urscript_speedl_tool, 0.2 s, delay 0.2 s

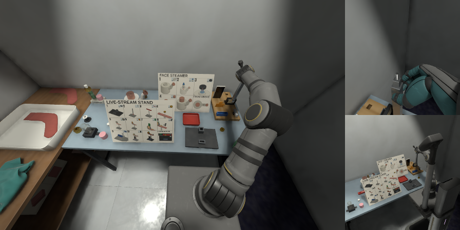R 459 440 627, 3 74 67, 100 0 -5, 15, tips 13 24 104, 20 52 106, 5 52 104. Base. Head 2 52. Camera 1543, 0 78 62, 100 0 0

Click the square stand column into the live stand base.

speedl(in_tool([0.044, 0.000, -0.048, 0.00, 0.00, 0.00]), a=5)
rq_move(254)
set_thumb([0.000, 0.000, 0.000])
set_index([0.000, 0.000, 0.000])
set_middle([0.000, 0.000, 0.000])
set_base([0.000, 0.000, 0.00])
set_head([0.00, 0.00])
